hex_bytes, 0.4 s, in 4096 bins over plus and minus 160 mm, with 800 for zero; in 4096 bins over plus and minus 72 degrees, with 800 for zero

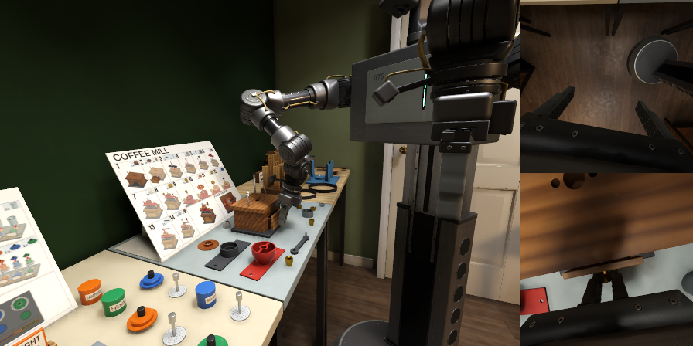R 66 343 816, -26 96 13, 43 0 90, 17. L 244 98 297, 0 100 0, 64 0 77, 110. Base. Camera 1227, -1 19 98, 100 4 0

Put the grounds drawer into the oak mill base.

87F80382A800800800FFB800800800800800800000800800800
